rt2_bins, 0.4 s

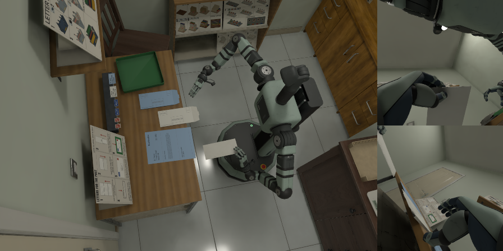R 483 -250 865, 61 54 -58, 29 53 80, 59, tips 13 6 104, 18 77 105, 4 78 105, -11 78 102. L 293 160 853, 50 -86 -2, -1 2 -100, 0, tips 13 -40 102, 20 -51 105, 5 -50 105, -8 -36 47. Base. Camera 804 616 2589, -13 -35 -93, -98 19 7

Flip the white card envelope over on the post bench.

0 128 156 101 163 75 134 147 128 133 128 128 122 128 128 118 128 128 118 128 128 128 128 128 128 128 255 128 128 128 128 128 128 128 128 128 128 128 128 128 128 128
